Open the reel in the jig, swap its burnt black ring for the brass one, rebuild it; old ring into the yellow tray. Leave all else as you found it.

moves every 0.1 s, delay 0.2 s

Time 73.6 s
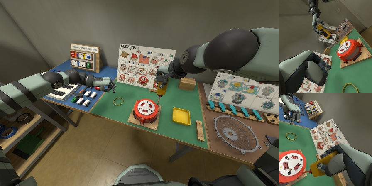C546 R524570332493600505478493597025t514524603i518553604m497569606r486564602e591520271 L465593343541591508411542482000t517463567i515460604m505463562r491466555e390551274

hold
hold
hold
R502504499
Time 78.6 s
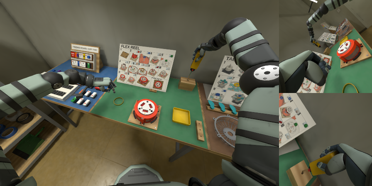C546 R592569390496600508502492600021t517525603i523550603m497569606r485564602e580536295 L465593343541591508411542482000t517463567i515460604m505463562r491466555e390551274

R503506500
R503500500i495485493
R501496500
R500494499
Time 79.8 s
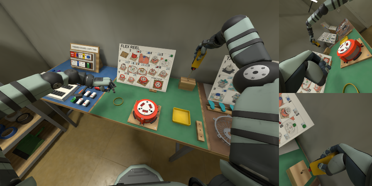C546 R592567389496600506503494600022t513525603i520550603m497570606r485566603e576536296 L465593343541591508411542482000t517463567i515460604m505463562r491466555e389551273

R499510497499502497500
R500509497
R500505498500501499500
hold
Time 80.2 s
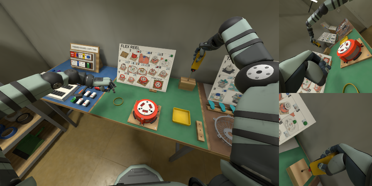C546 R592570389499600505505495600022t513525603i520550603m497570606r485566603e577536295 L465593343541591508411542482000t517463567i515460604m505463562r491466555e389551273

R499498497
hold
hold
R500513498
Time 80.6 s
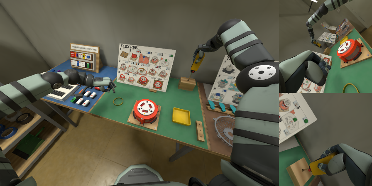C546 R592572389500600504506496600022t513525603i520550603m497570606r485566603e577536295 L465593343541591508411542482000t517463567i515460604m505463562r491466555e389551273

R500525498
R500527498
R500522498
R499514498
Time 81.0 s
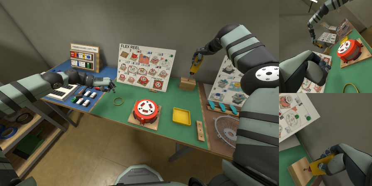C546 R592578389500600504506496600022t513525603i520550603m497570606r485566603e581537294 L465593343541591508411542482000t517463567i515460604m505463562r491466555e389551273

R499505498
hold
hold
hold
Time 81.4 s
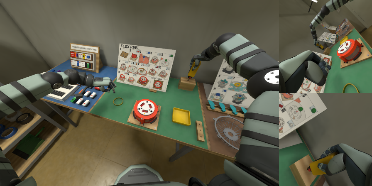C546 R592585389500600504506496600022t513525603i520550603m497570606r485566603e585539293 L465593343541591508411542482000t517463567i515460604m505463562r491466555e389551273

hold
R500499499
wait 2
R500500499t504531485i497488495m505480495r501493499
Rt501511497i499496499m502492499r500498500
Rt500499500i501500500m500500501r500501500
Ri501500500m500501500
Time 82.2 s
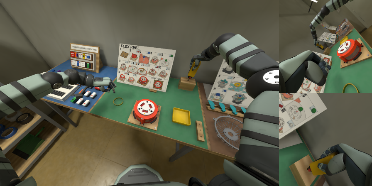C546 R592585389500600504506496600022t513525603i520550603m497570606r485566603e585539293 L465593343541591508411542482000t517463567i515460604m505463562r491466555e389551273

Ri500501500r500501500
Rt500500499m500501500r500501500
Rt500498500i500503500m500503500r500504500
Rt500492500i500511500m502506499r501506499
Rt500485501i499519501m505509499r503508499
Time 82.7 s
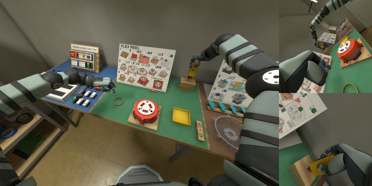C546 R592585389500600504506496600027t513522603i521552604m496572606r485568603e585539293 L465593343541591508411542482000t517463567i515460604m505463562r491466555e389551273

Rt500485501i498519501m505509499r503508499
Rt500487501i497515501m504509500r503509500
Rt500489500i498511500m503509499r502510500
Rm502505500r501506500
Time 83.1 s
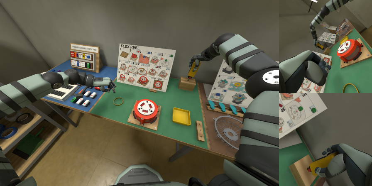C546 R592585389500600504506496600053t513510604i520569605m500581606r487576602e585539293 L465593343541591508411542482000t517463567i515460604m505463562r491466555e389551273

Rt500496500r501501500
Rm501499500
Rm500498500r500497500
Rm500497500r500497500
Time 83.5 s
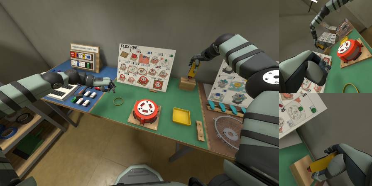C546 R592585389500600504506496600072t513499604i518579605m503588605r490584602e585539293 L465593343541591508411542482000t517463567i515460604m505463562r491466555e389551273

Rm500497500
Rm500497500
Rm500497500r500499500
R500496498m500497500
R500482498m500497500
R500466498m500497500
R498458497500499500500e470496511
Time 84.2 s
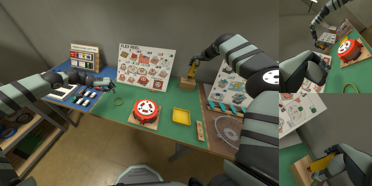C546 R592585389500600504506496600070t513499604i518579605m503583605r489581602e585539293 L465593343541591508411542482000t517463567i515460604m505463562r491466555e389551273

R494460494500497501500e473498510
R484479485500491501500m500499500e501490493
R475497475501486500500e530487477
R469507467502482499500
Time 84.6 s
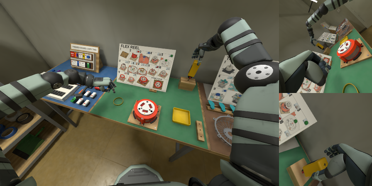C546 R591569389499600504504496600069t513499604i518580605m503581605r489580602e575536296 L465593343541591508411542482000t517463567i515460604m505463562r491466555e389551273

R464513464502479500500
R459517464501477500500
R458519465501477500500
R458520464501476501500
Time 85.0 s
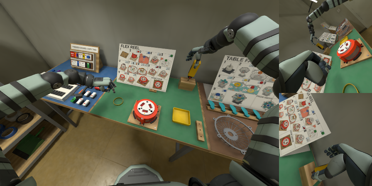C546 R577571377498600506478494597068t513499604i518580605m503580605r489580602e592532283 L465592343541591508411542482000t517463567i515460604m505463562r491466555e389551273

R459520464501477501500
R460520463500477500500
R459521463500477500500
R468516472500482501500
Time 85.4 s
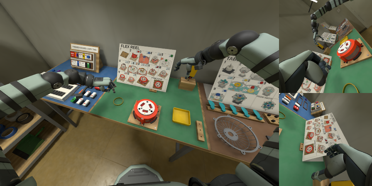C546 R559579362496600507447492584068t513499604i518580605m503580605r489580602e603537276 L465593343541591508411542482000t517463567i515460604m505463562r491466555e389551273

R485508487500491501500
hold
hold
hold
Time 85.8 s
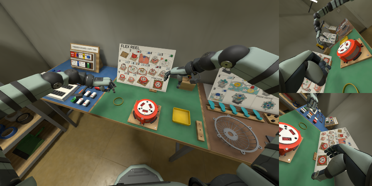C546 R546586352494600507427491568068t513499604i518580605m503580605r489580602e606539275 L465593343541591508411542482000t517463567i515460604m505463562r491466555e389551274

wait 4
Ri499501500m500499500
Rt500498500i498503500m500488498r500494500
Rt500494500i497506500m500467485r500472492
Rt500492499i496507499m501462469r501456473
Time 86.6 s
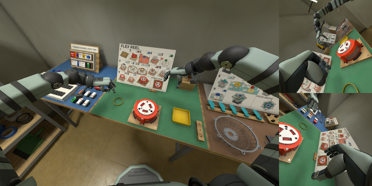C546 R546586352493600506427491568068t513499604i518580605m503580605r489580602e606540275 L465593343541591508411542482000t517463567i515460604m505463562r491466555e389551273

Rt500493499i497506499m502471465r502463459
Ri498503499m502488475r501483464
Rr501496479
Rm500499494
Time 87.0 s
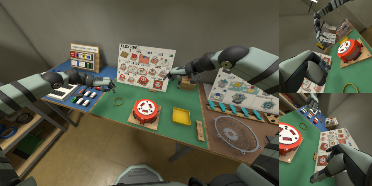C546 R546586352493600506427491568060t513491604i514588604m504540577r491537577e606540275 L465593343541591508411542482000t517463567i515460604m505463562r491466555e389551273

Rm500500496
Rr500500499
hold
hold
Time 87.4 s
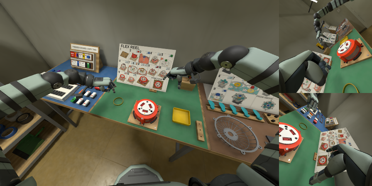C546 R546586352493600506427491568061t513489603i513589604m505536563r492533556e606540275 L465593343541591508411542482000t517463567i515460604m505463562r491466555e389551273

R488505491500490499500t500503501i500498501e497503507
R475510483500480498500t500506501i500495501e494503511
R469513481500476498500t500505501e490501513
R468513481499476498500i500496501e487499514
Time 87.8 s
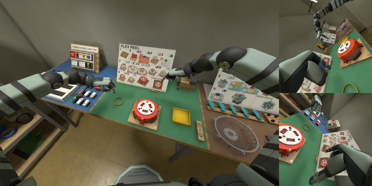C546 R543588349494600505421492561059t513491604i513588604m505537562r491533556e605540276 L465593343541591508411542482000t517463567i515460604m505463562r491466555e389551274

R470512480499477498500t500504499i500496499e486499515
R470512480500476498500t500510502i500489502m500500499r500500499
R470512480500476498500t500501500i500499499m499500500
R470513480499477498500t500501497i500498495m500500501
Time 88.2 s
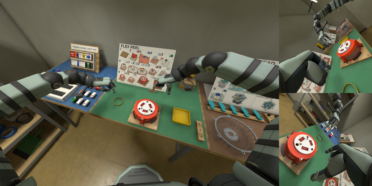C546 R529593341496600503404495529049t513497604i513581605m505537562r491533556e601540281 L465592343541591508411542482000t517463567i515460604m505463562r491466555e389551273

R469513480499476498500t500502493i500499493m500500501
R470513481500477498500i500497494
R474517483500480498500t499504494i499497494r500500501
R480521486500484499500t500507496i500495499m500500499
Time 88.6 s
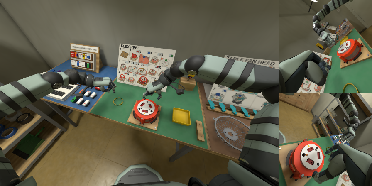C546 R516599333498600501400498493042t513502601i513576600m505537563r491533555e592538288 L465593343541591508411542482000t517463567i515460604m505463562r491466555e389551273

R489520492500490500500t501516498i501485498m500500498r500501498
R497515497t500500498i500500498m500500499r500501500
R500508499t500501500i500498499
R501503499500500500500t500510498i501491497m500500498r500500499
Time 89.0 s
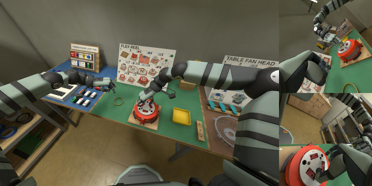C546 R509607329500600500404500473026t513513596i513565597m505537562r491534555e584539294 L465593343541591508411542482000t517463567i515460604m505463562r491466555e390551273

Rt500496498i500504499m500500501r500499500
Rt500500499i500501499m500500501
Rt500491499i499510500
hold
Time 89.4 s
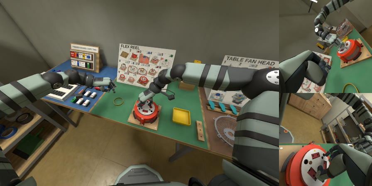C546 R509609329500600500404500473026t513513595i513565595m505537561r491534555e584540295 L465593343541591508411542482000t517463567i515460604m505463562r491466555e389551273

hold
hold
hold
hold
hold
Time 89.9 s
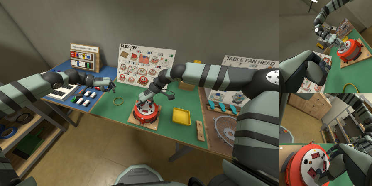C546 R509609329500600500404500473035t513507594i513572595m505537562r491533555e584540295 L465593343541591508411542482000t517463567i515460604m505463562r491466555e389551273

hold
R502506499
R503511499
R502511499
R501508499500501500500
R500504499
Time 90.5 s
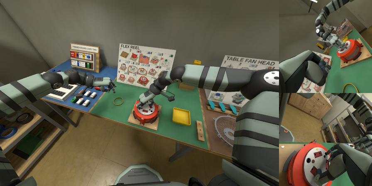C546 R509612329500600500404500473035t513507594i513572595m505537562r491533555e584541295 L465593343541591508411542482000t517463567i515460604m505463562r491466555e389551273

hold
Rt500501499i500498498
Rt500504497i500495497
Rt500504497
R501500499t500505498i500501500
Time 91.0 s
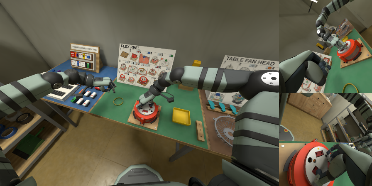C546 R509613329500600500403500474035t513506594i513572594m505537562r491533555e584542296 L465593343541591508411542482000t517463567i515460604m505463562r491466555e389551273

Rt500503500i501496500
Rt500503501m500500498r500501499
Rt500504500i501493498r500500498
Rt500505499m500500497r500500498
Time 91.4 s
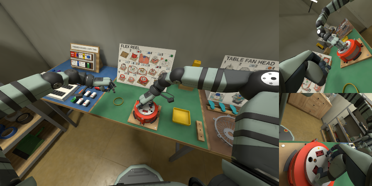C546 R509613329500600500403500474031t513510591i513571593m505537562r491533555e584542296 L465593343541591508411542482000t517463567i515460604m505463562r491466555e389551273

Rr500500498
hold
Rr500501499
hold
Rt500506499i500493498m500500499r500501499
R500499499i500492498m500500498r500500499
R501495499t500507499i501491498r500500498e500502501
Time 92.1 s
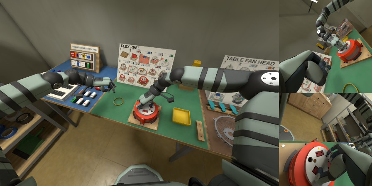C546 R509613329500600500403500474031t513510591i513570592m505537559r491534552e584542296 L465593343541591508411542482000t517463567i515460604m505463562r491466555e389551273

R501491499
R501489499t500509498i501490497m500500498
R501488499
R501490499t500510498i501489497r500501499
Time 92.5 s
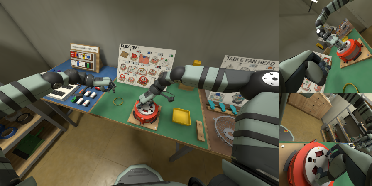C546 R509612329500600500403500474031t513510592i513570592m505537557r491535550e585542295 L465593343541591508411542482000t517463567i515460604m505463562r491466555e389551273

R500494499t500511498i502487497m500501499
hold
Rt500512497i502486496m500501498r500500498
hold
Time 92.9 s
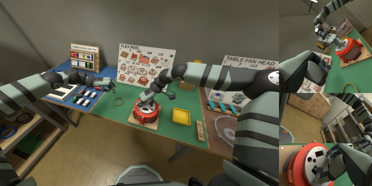C546 R509608329500600500403500474031t513510592i513570592m505537555r491536549e585540294 L465593343541591508411542482000t517463567i515460604m505463562r491466555e389551273

hold
R502489499498499498500
R506480502496499497500
R518483509497501497500
R531492517499503499500
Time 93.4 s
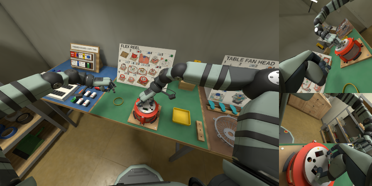C546 R510607329501600499404500473031t513510592i513570592m505538553r491535547e584539294 L465593343541591508411542482000t517463567i515460604m505463562r491466555e389551273

R539497521500505500500
R541499521500506500500
R540499521500506500500
R538499521500505500500
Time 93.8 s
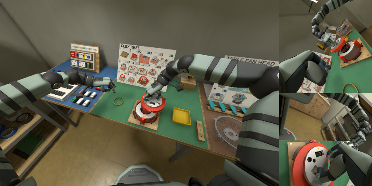C546 R521602335503600496403502477031t513510592i513570592m505538553r491535547e586537292 L465593343541591508411542482000t517463567i515460604m505463562r491466555e390551273

R538499521500505500500
R538499521500505499500
R538499521500505499500
R538499521500506500500
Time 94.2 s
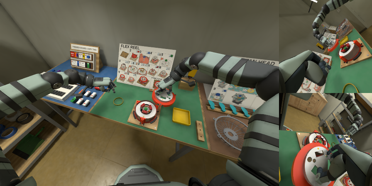C546 R538602345502600496401502485031t513510592i513570592m505538553r491535547e589537290 L465593343541591508411542482000t517463567i515460604m505463562r491466555e389551273

R538503520500506500500
R535509519500505500500
R525520514500503500500
R516530508501502500500
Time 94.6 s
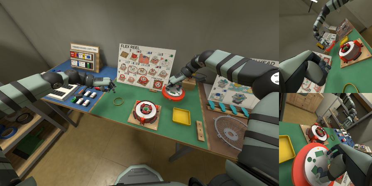C546 R555602354502600495400502494031t513510592i513570592m505538553r491535547e588539291 L465593343541591508411542482000t517463567i515460604m505463562r491466555e389551273

R507535503
R502535500
R500529499
R500521499
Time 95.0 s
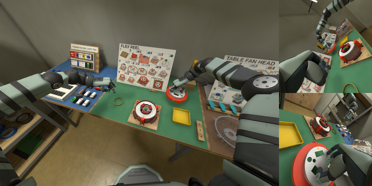C546 R563614358502600496400502497031t513510592i513570592m505538553r491535547e588546295 L465593343541591508411542482000t517463567i515460604m505463562r491466555e389551273

R499514499
R499510499t499510497i502489497r500501500e498510505
R500505498t500503499i501496499r500501500e496510505
Rt500499500i500500501r500499500e498505503
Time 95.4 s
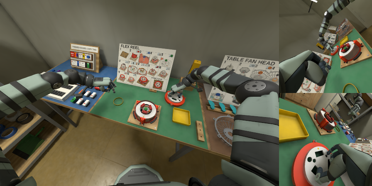C546 R563625359502600496400502497031t513510592i513570592m505538553r491535547e589551297 L465593343541591508411542482000t517463567i515460604m505463562r491466555e389551273

R500500499i499501501r500499500
R500499499t500499500i500502502
Rt500498500i500502502
Rt499496503i500503503m500499504r500499504
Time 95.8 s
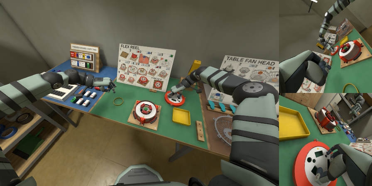C546 R563627359502600496400502497032t513510592i513570593m505538553r491535547e589553298 L465593343541591508411542482000t517463567i515460604m505463562r491466555e389551273

Ri500501501m500498506r500498505
Rm500499506r500499506
R500497499t500498501i500501501m500500504
R500495499t500499502m500500503r500500503
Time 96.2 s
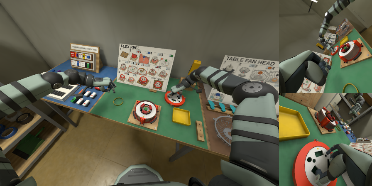C546 R563627359502600496400502497036t512506595i513573595m505536558r491534551e589553298 L465593343541591508411542482000t517463567i515460604m505463562r491466555e389551273

R500494498t500499501
R500493498m500500502
R500490498
R500488499
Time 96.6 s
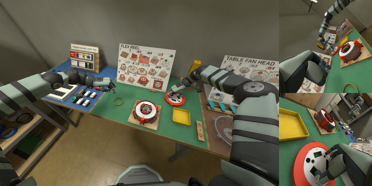C546 R563625359502600496400502497038t512504596i512574596m505536561r491533555e589553297 L465593343541591508411542482000t517463567i515460604m505463562r491466555e389551273

R500491499
R500495499
hold
hold
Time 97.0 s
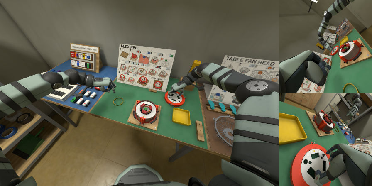C546 R563621359502600496400502497038t512504596i512574596m505536562r491533555e589551297 L465593343541591508411542482000t517463567i515460604m505463562r491466555e389551273

R500499498
hold
hold
Li500501500
Lt500500507i499494502
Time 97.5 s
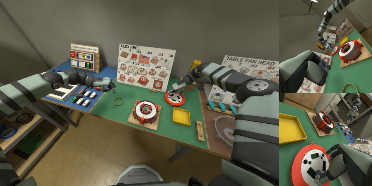C546 R563621359502600496400502497038t512504596i512574596m505536562r491533555e589550297 L465593343541591508411542482000t517463567i515460604m505463562r491466555e389551273

Lt499506523i498478504
Lt497526535i498465502
Lt496541529i499459497
Lt497540514
Li500482496
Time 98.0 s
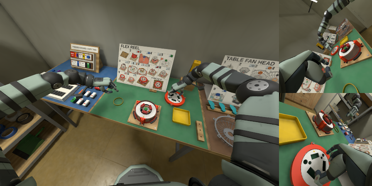C546 R563621359502600496400502497038t512504596i512574596m505536562r491533555e589550297 L465593343541591508411542482014t515476597i513434608m505463562r491466555e389551273

Lt499512498
hold
hold
R500485499 L519504490500506505500t500497501i500502501
